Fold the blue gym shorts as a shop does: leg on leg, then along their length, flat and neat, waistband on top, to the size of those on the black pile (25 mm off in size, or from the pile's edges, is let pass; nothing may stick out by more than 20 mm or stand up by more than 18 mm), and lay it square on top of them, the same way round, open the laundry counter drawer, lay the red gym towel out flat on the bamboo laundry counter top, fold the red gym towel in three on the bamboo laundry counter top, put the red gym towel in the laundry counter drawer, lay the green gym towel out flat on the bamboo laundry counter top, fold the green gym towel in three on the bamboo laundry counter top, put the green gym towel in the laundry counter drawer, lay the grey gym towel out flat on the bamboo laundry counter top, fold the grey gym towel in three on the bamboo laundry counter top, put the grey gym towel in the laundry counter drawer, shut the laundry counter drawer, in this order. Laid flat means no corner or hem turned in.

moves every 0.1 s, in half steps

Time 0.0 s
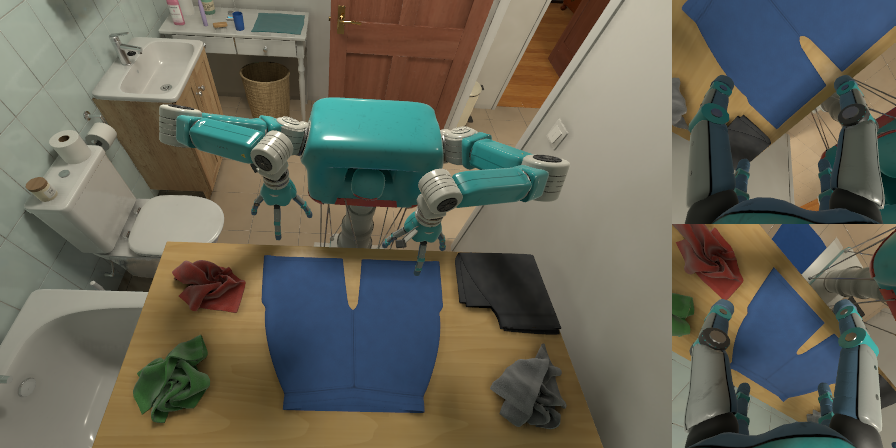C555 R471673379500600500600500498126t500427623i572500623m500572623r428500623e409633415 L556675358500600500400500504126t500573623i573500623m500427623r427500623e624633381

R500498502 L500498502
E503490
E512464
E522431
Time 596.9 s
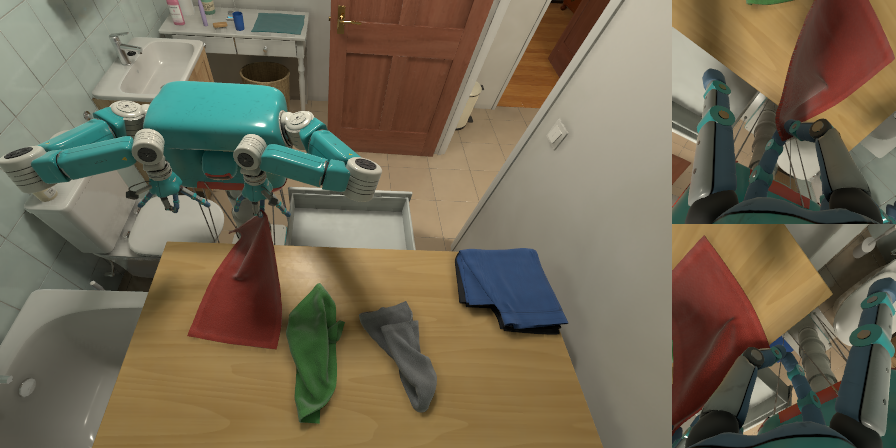C555 R388697400499599486494514599000t500494623i596500609m500504623r404500609e317653394 L451697398500599486488486402000t500510622i581500620m500498624r424500622e522657398

Rt500512492i493500505r505500504
Rt500505497m500491495r505500504
Rt500502499i495500504m500495498r505500504
Ri494500504m500496497r505500504
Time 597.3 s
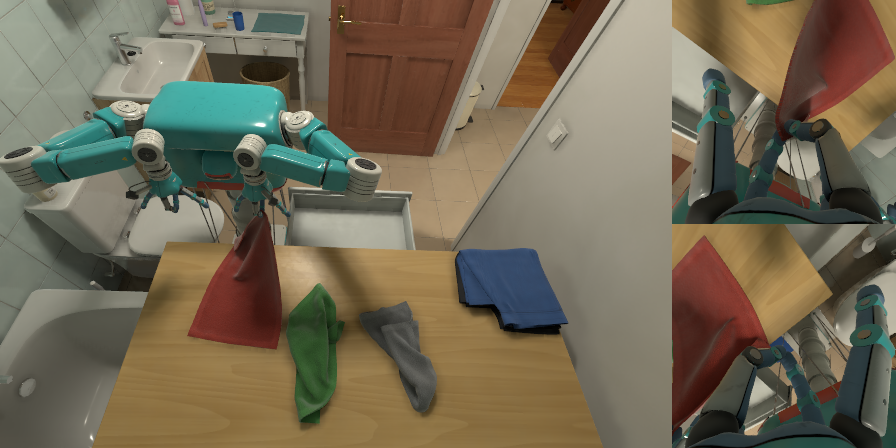C555 R388697400499599486494514599000t500494623i589500614m500503624r409500613e317653394 L451697398500599486488486402000t500510622i581500620m500498624r424500622e522657398

Rt500502498r505500504
Ri497500502r503500502
Rr500500499
Rr499500499
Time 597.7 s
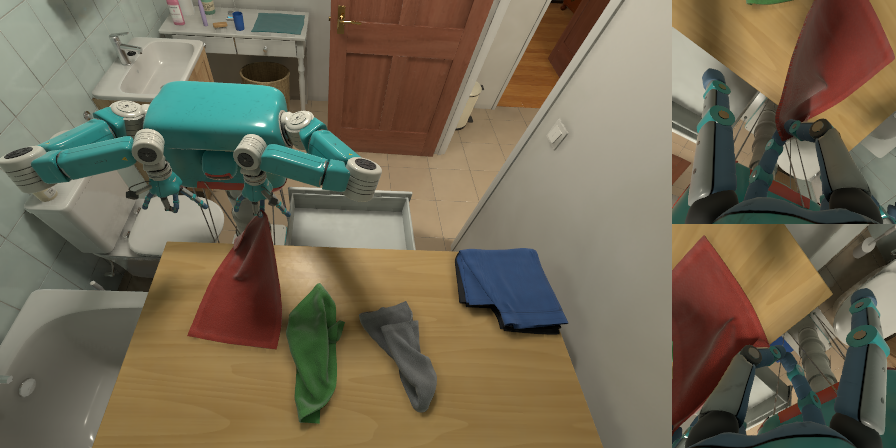C555 R388697400499599486494514599000t500493622i586500616m500503623r413500616e317653394 L451697398500599486488486402000t500510622i581500620m500498624r424500622e522657398

Rm500496498r501500500
Rt500502499r501500501
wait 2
E501503
E503519
E507544
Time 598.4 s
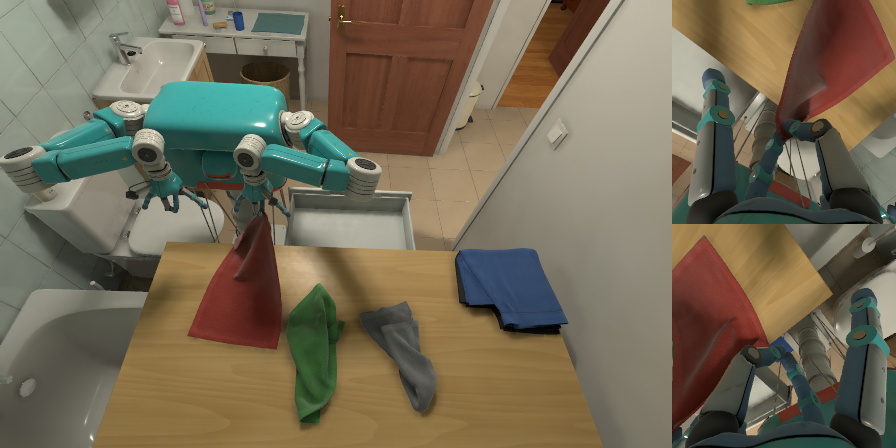C555 R388697400499599486494514599000t500493622i586500616m500503623r414500616e317653394 L451697398500599486488486402000t500510622i581500620m500498624r424500622e522657398

E510566
E511571
E508552
hold
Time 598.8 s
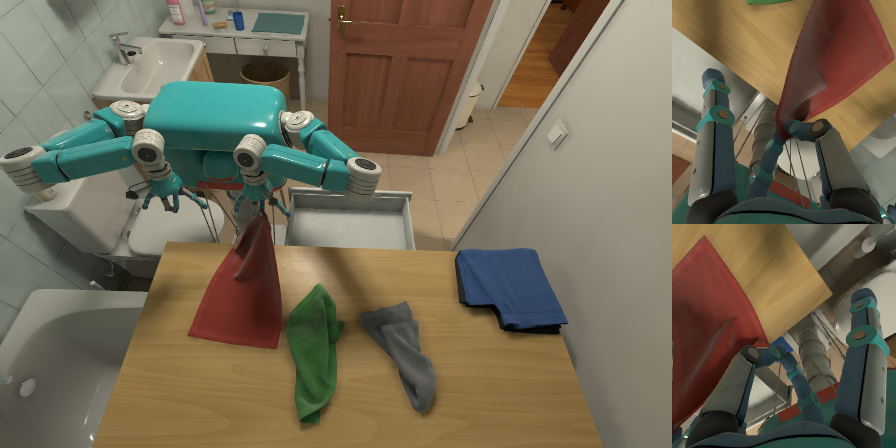C555 R388697400499599486494514599000t500493622i586500616m500503623r414500616e317653394 L451697398500599486488486402000t500510622i581500620m500498624r424500622e522657398

hold
hold
hold
hold
hold
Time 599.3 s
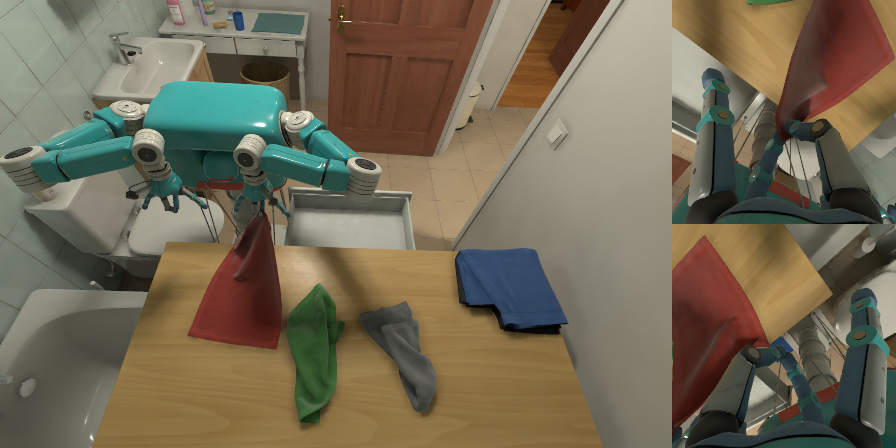C555 R388697400499599486494514599000t500493622i586500616m500503623r414500616e317653394 L451697398500599486488486402000t500510622i581500620m500498624r424500622e522657398

R499504488500504500500 L500504496502498502500
R498510472500510500500t500499499i502500498m500500499r498500499 L501512488502494502500
R497514464502512498500t500491500i506500495m500510500r494500495 L501516484502492500500
R495514462502514498500t500485501i510500493m500519501r492500493 L499516484500492500500
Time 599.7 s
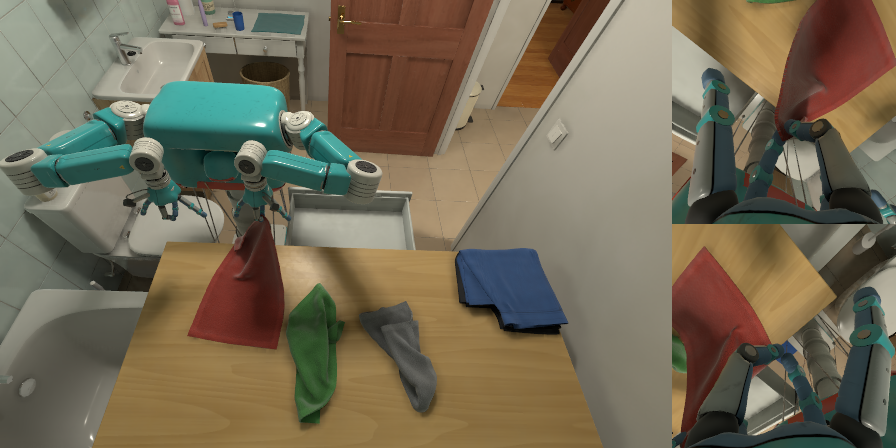C555 R388700393499599487501513599005t500489622i589500614m500507622r410500614e316656394 L451700395500599487493487401000t500510622i581500620m500498624r424500622e523659397

R495516460500514498500t500486501i509500493m500519501r496500496 L499518484502492502500
R497516458500516498500m500513501r496500496 L499520482502490502500
R499518454502516498500t500497500r496500497 L501522480502490502500
R498522452502516498500 L499524482502490500500
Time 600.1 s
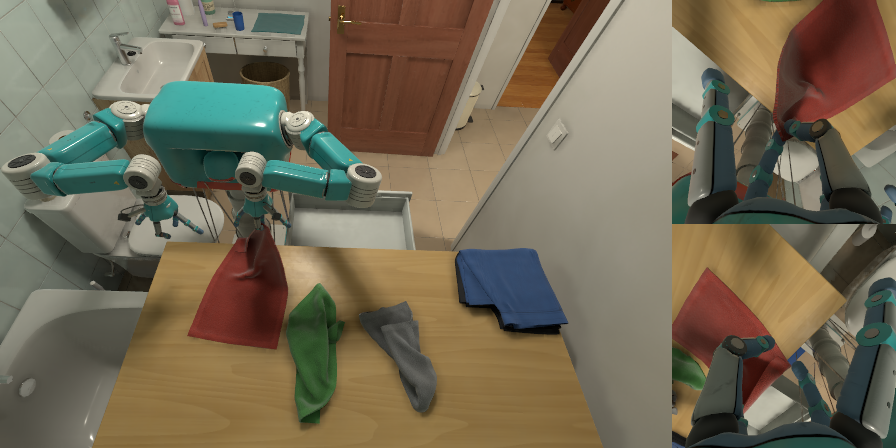C555 R387704383499599489513511598032t500477623i596500608m500522623r409500613e315659393 L451706391500599489500489401000t500510622i581500620m500498624r424500622e523663397

R498522452500518498500 L501526480502488500500
R498522452500518498500r497500497 L501526480502488502500
R498524450502518498500t500501500m500499500r497500497 L501528480502488502500
R498526448502520496500 L501530480502488502500
